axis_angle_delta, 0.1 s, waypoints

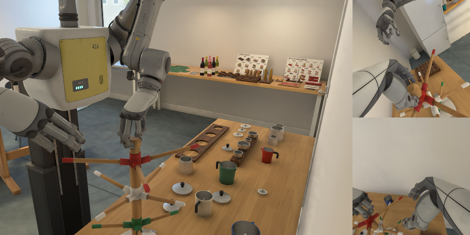R 464 -402 492, 5 64 -77, 100 -9 -1, 58, tips 13 14 134, 26 88 136, 7 88 135, -11 43 71. L 458 -170 394, 0 0 -100, -11 99 0, 34, tips 14 -23 134, 26 -73 135, 7 -74 135, -11 -44 71. Base. Camera 905 -744 727, -45 83 -34, 87 48 2

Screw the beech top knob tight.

right position: 0.0 0.0 0.0; gripper: 5.8; thumb: 0.0 0.0 0.0; index: 0.0 0.0 0.0; middle: 0.0 0.0 0.0; ring: 0.0 0.0 -0.1
left position: -0.1 -0.1 0.0; gripper: 1.7; thumb: 0.1 -1.5 -0.3; index: -0.1 0.4 -0.1; middle: 0.0 0.5 -0.1; ring: 0.0 0.0 -0.2
